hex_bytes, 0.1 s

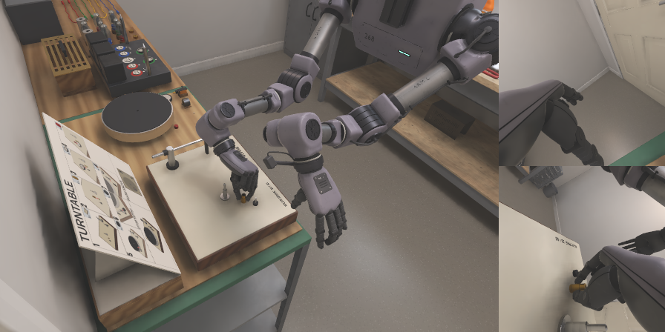R 10 745 594, -3 83 -56, 93 -18 -33, 3, tips 15 34 124, 21 58 126, 5 45 62, -12 43 56, -28 40 51. L 162 639 435, -1 100 -1, -50 0 87, 96, tips 15 12 123, 26 -105 124, 5 -106 125, -16 -106 122, -40 -102 103. Base. Camera 1697, 3 72 69, 100 -4 0

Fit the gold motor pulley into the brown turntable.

800800800800800800F94800800800800800800800800800800800800800800800800800800800800800000800800800800800800800800800800800800800800800800800800
